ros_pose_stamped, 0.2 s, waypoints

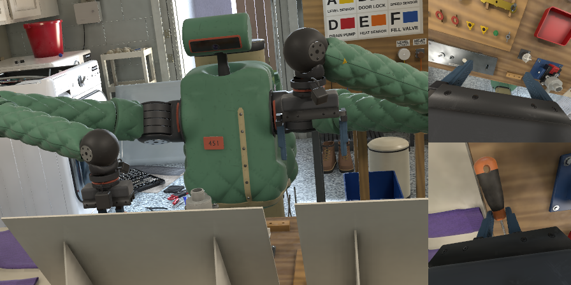R 673 -213 49, 0 0 -100, -3 100 0, 26. L 722 261 228, 0 0 -100, 0 -100 0, 110. Camera 1869 259 584, -95 -17 -27, -14 98 -12
right_pose: {position: {x: 0.6731, y: -0.2135, z: 0.0490}, orientation: {x: 0.016, y: -1.000, z: 0.000, w: 0.001}}
right_gripper: {position: 0.0264}
left_pose: {position: {x: 0.7223, y: 0.2606, z: 0.2284}, orientation: {x: -1.000, y: 0.000, z: 0.001, w: 0.001}}
left_gripper: {position: 0.1100}

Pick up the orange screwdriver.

right_pose: {position: {x: 0.6740, y: -0.2136, z: 0.0748}, orientation: {x: 0.016, y: -1.000, z: 0.001, w: 0.001}}
right_gripper: {position: 0.0110}
left_pose: {position: {x: 0.7226, y: 0.2604, z: 0.2544}, orientation: {x: -1.000, y: 0.000, z: 0.000, w: 0.000}}
